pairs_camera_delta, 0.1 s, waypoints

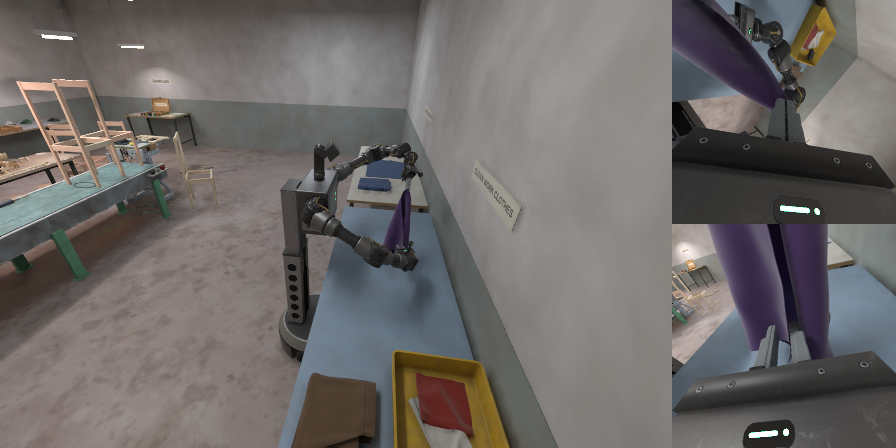R 399 142 1758, -8 -34 94, 100 -2 7, 17. L 422 -210 1647, -18 91 -38, 19 -35 -92, 1. Base. Camera 1180, 2 -86 -50

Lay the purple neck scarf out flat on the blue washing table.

R: position x=-1 y=+7 z=+0 rotation rx=+0.5 ry=-0.8 rz=-0.6 | L: position x=+0 y=+0 z=+0 grip=-1 | base forward=+0 left=+0 turn_left=+0.0
